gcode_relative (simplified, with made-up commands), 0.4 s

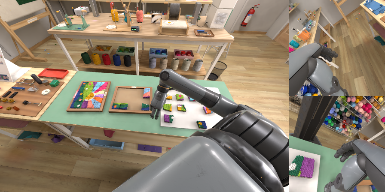R 368 -290 67, 0 0 -100, -47 88 0, 68, tips 17 4 124, 27 89 125, 6 89 125, -13 40 67. L 483 477 309, 0 1 -100, -39 -92 0, 96, tips 17 13 122, 29 -106 123, 6 -107 125, -18 -107 121. Base. Head -31 50. Camera 116 -40 632, 54 -33 -77, -52 -85 0

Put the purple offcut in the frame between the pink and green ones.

T1 G91 G1 X-45.9 Y-39.9 Z-9.5 A0.2 B-0.5 C17.6 S68.4
